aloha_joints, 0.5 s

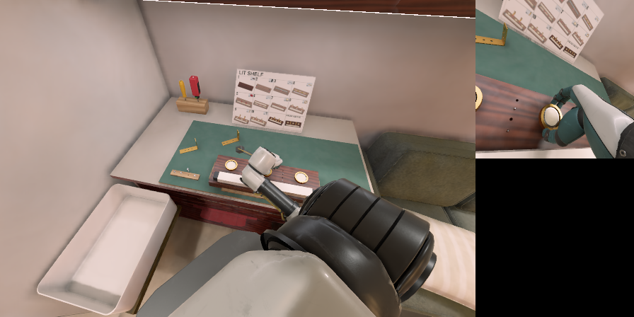R joints -14 24 116 -13 -92 77, 315 -417 67, -1 1 -100, 33 -94 -1, 51, tips 16 14 125, 24 79 125, 6 80 125, -10 42 56, -22 42 51. Torso joints 416. Base. Head -38 52. Camera 52 -51 711, 48 -38 -79, -61 -79 0
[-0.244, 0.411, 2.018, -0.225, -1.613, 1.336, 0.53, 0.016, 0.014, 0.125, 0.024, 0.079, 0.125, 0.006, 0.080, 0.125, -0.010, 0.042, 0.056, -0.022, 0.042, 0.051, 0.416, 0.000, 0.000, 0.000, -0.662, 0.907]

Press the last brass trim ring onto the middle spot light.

[-0.245, 0.411, 2.019, -0.225, -1.613, 1.336, 0.60, 0.016, 0.009, 0.125, 0.024, 0.084, 0.126, 0.006, 0.084, 0.126, -0.011, 0.041, 0.057, -0.022, 0.042, 0.051, 0.416, 0.000, 0.000, 0.000, -0.660, 0.907]
